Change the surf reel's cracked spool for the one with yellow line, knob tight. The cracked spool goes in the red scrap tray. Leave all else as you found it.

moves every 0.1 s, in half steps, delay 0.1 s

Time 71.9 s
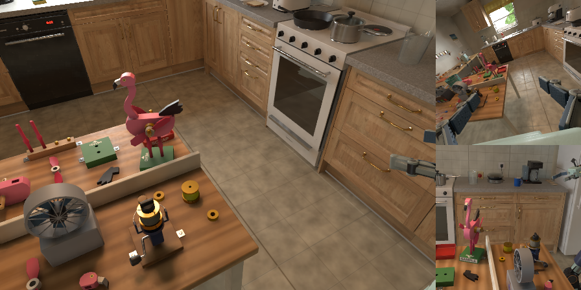C540 R591593357439535571578511561138e572511283

hold
B500499501
B500498503
B500496506
B501493510
B501491514
B501489516
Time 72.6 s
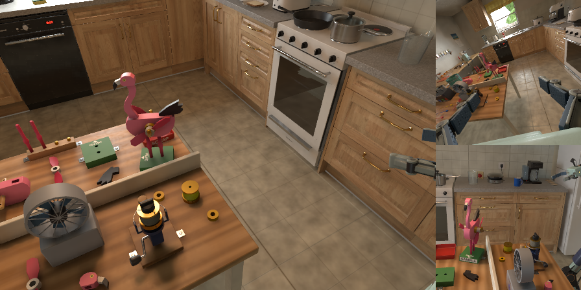C540 R591593358438535570577511563138e573511284

B501487519
B501484523
B502482526
B502480528
B502478531
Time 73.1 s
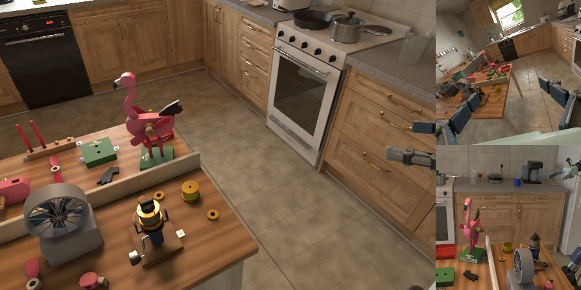C540 R590593364432535565572511569138e579511289

B502477534
B503476536
B503474539
B503472541
B504470543
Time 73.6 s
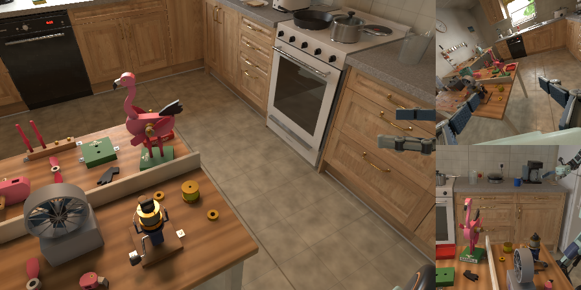C540 R588593374424535555562511578138e587511298

B504468546
B504467548
B504466550
B504465551
B504464552
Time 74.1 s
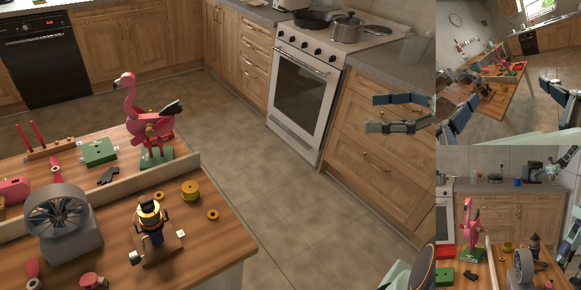C540 R583593388416535541547511587138e595511313

B505463554
B505462556
B505462556
B505461557
B505461557
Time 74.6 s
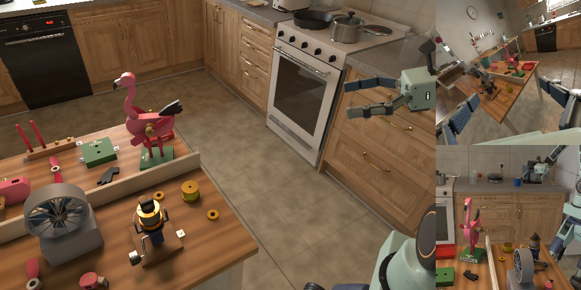C540 R574593402409535522528511595138e602511331

B505461557
B505460558
B505460558
B505460558
B505461558
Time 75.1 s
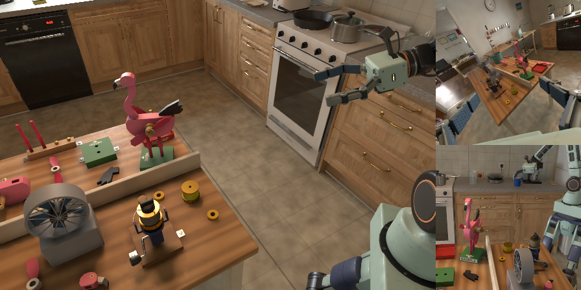C540 R563593414406535502506511599138e605511351

B505461558
B505462556
B505462555
B504463554
B504464553
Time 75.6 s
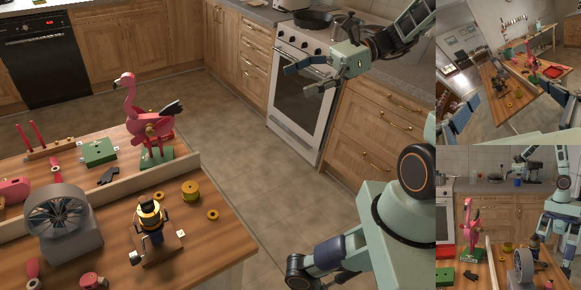C540 R548593424408535481484511598138e603511372

B504465552
B504466550
B504466549
B504468546
B504470544
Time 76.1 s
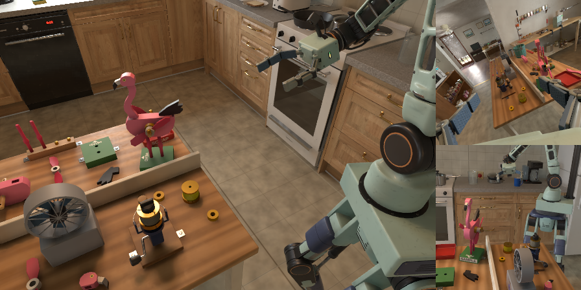C540 R534593429414535464465511593138e598511389

B503471542
B503473540
B503474537
B503476535
B502478533
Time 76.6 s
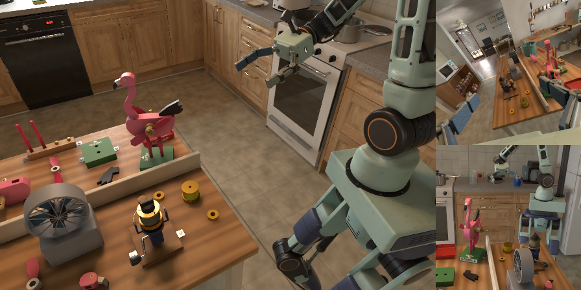C540 R521593432420535450451511586138e591511402

B502480530
B502482526
B502483524
B501486521
B501488517
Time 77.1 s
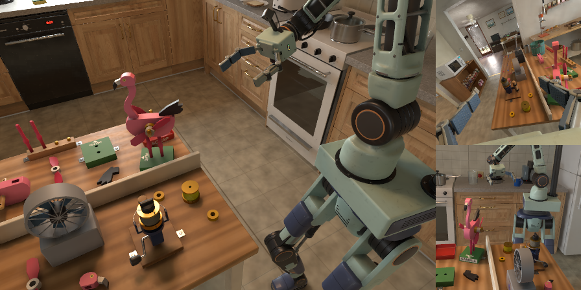C540 R512594432426535442442511581138e585511411

B501490514
B500492511
B500495508
B500497504
hold
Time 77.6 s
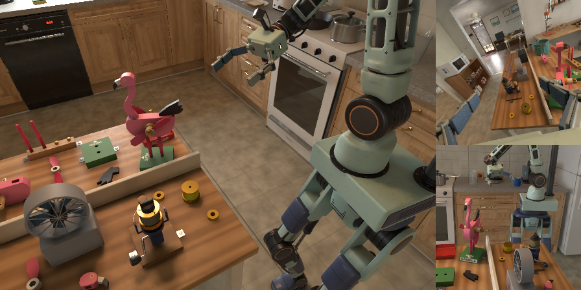C540 R509593433429535438438512577138e583511415

hold
hold
hold
hold
R485500496503500497497
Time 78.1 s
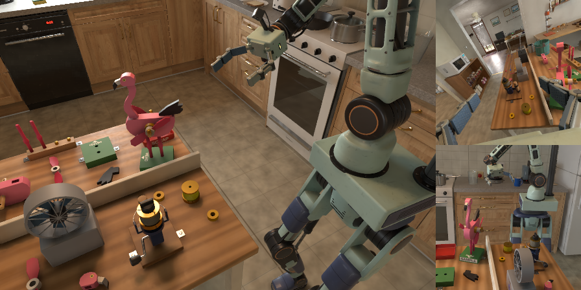C540 R508593433430535438438511577138e582511415

R468500489509502492489
R450504478515502485500
R436506467518502480484
R427510458522504475500
R425514450523506471486
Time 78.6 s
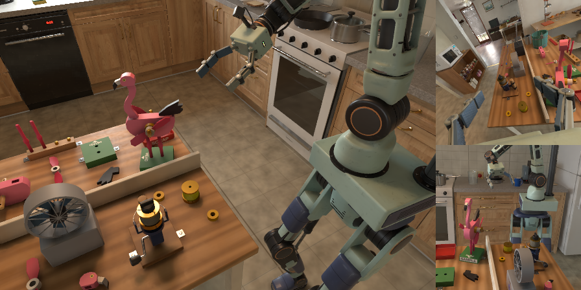C540 R496595427434550444440510579117e583510409

R430518441525504472500
R433522435525504472487
R441526429523506471500
R447530423523504471486
R453532418525504472500
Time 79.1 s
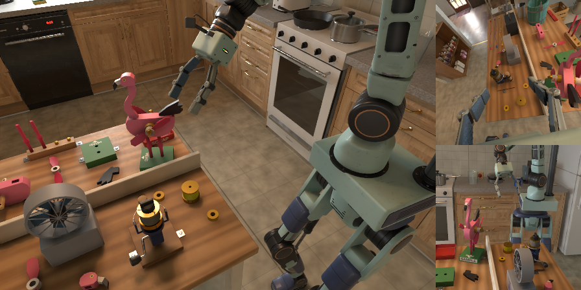C540 R478600410451577460446509583097e583509402

R456534415525504472486
R459536411523504471500
R459536409523506469487
R461536412523506471500
R462536412521504471487
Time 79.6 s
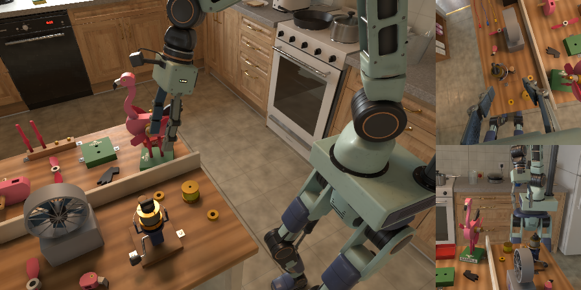C540 R465610387475595481450504587070e567512400

R464538415521504471500
R464540421520504472492
R472546438516504480500
R480550459510502488500e441546473
R491540479504500495500e468528489
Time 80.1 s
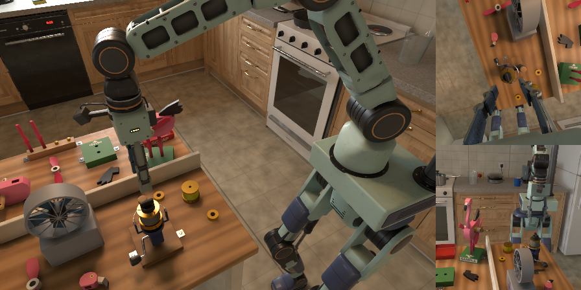C540 R455621366499600499454500589056e540526389

R497528495e487510496
R500514500e496502501
R500504500500500500500
hold
hold
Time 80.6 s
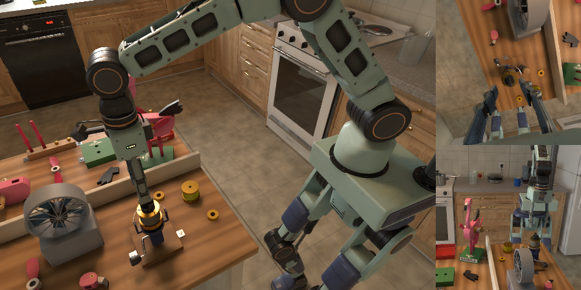C540 R454626365501600500454500589056e535531388

R503510503499498502495
R505522505499498502491
R503532505500498500500
R503536505500496500500
R503536503
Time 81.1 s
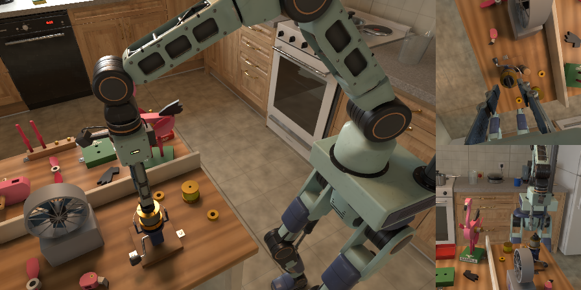C540 R455632365500600500452500588047e534531388

R501530502
R500524500
R500520500
R500510500
hold
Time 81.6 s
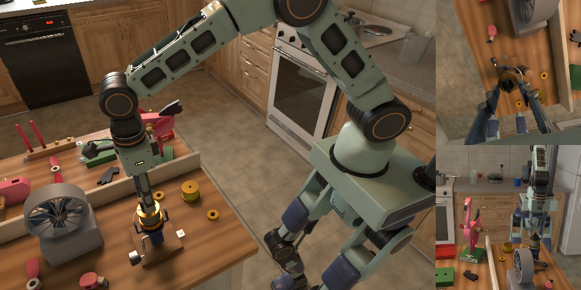C540 R455639366500600500451500587047e533532388

hold
R500500500500500500460
R500500500500500500460
R500500500500500500460
R500500500500500500460
hold
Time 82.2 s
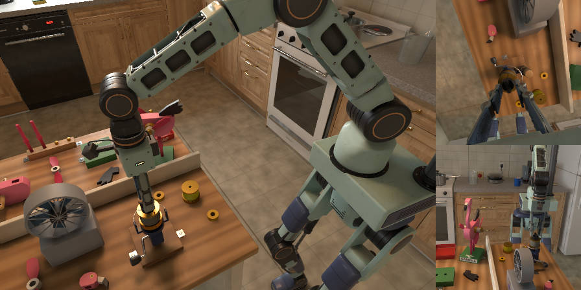C540 R455639366500600500451500587027e533533388

hold
hold
hold
hold
hold
R499498502500486500500
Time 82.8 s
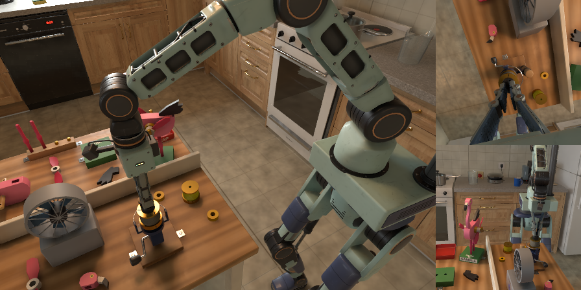C540 R456639366500600500451500587009e532533388

R499498502500470500500
R499498502500450500500
R499498502499432502500
R499498502499414502500
R499498502499402502500
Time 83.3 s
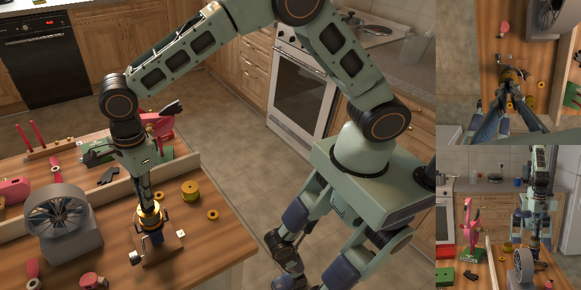C540 R456639366500600500424500565009e532533390

R499498502499398502500
R499498502499396502500e494504529
R499498502499396502500
R499498502498396501500
R499498504498396501500
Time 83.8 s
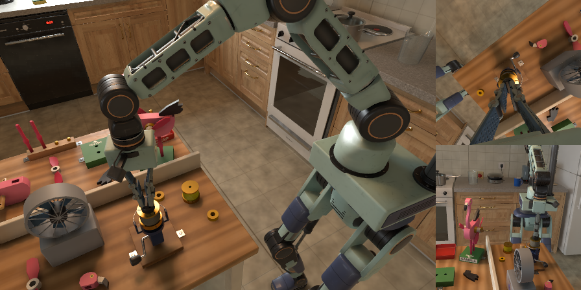C540 R455639366500600501403501474009e530534396

R501498504498394501500e495508534
R501498504498396501500
R501496504499396502500
R501496504499396502500e491512531
R501496504499396502500
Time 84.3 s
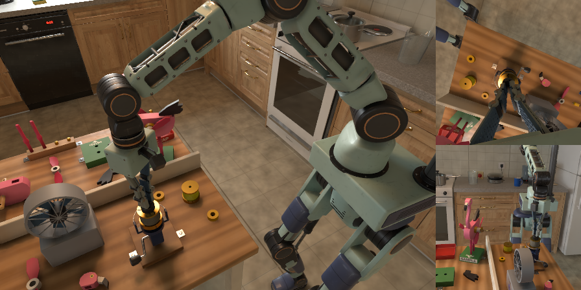C540 R455639365500600500469500405009e528537403

R501496504499396502500
R501496504499396502500
R501496504499396502500e491516531
R500496506499396502500
R500496506499398502500
